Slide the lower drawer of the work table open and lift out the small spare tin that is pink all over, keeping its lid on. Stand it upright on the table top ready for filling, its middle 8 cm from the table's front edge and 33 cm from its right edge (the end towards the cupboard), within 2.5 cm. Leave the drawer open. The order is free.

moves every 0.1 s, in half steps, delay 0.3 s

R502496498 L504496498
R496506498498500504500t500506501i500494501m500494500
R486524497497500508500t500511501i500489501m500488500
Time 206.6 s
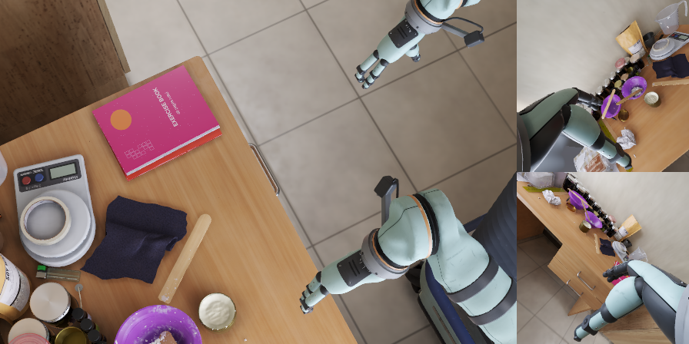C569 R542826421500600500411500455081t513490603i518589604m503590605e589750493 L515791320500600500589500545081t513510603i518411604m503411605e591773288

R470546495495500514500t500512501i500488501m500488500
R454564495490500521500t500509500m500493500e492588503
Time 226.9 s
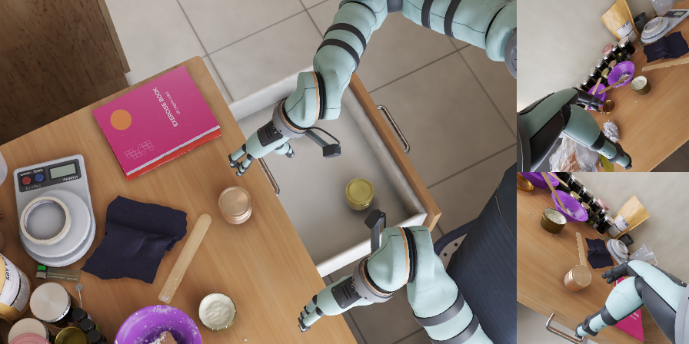C569 R488849389500600500405500470081t512492604i518586605m503586606e544823460 L514825320501600500589499545081t513510603i518411604m503411605e582817284

hold
hold
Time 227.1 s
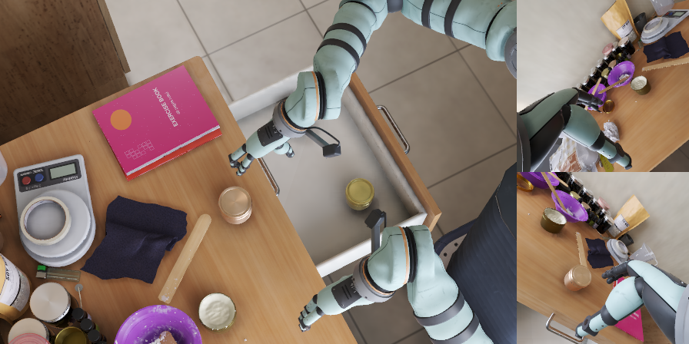C569 R488849389500600500405500470081t512492604i518586605m503586606e544823460 L515825320501600500589499545081t513510603i518411604m503411605e582817284

hold
hold
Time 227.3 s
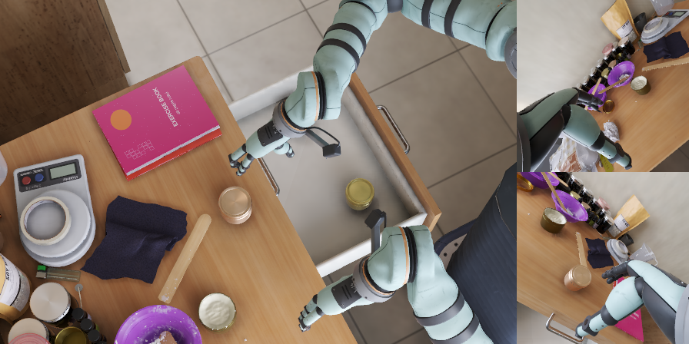C569 R488849389500600500405500470081t512492604i518586605m503586606e544823460 L514825320501600500589499545081t513510603i518411604m503411605e582817284

hold
hold
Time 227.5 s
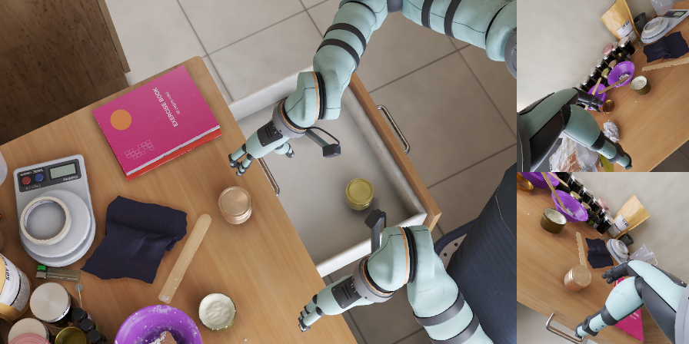C569 R488849389500600500405500470081t512492604i518586605m503586606e544823460 L514825320501600500589499545081t513510603i518411604m503411605e582817284

done
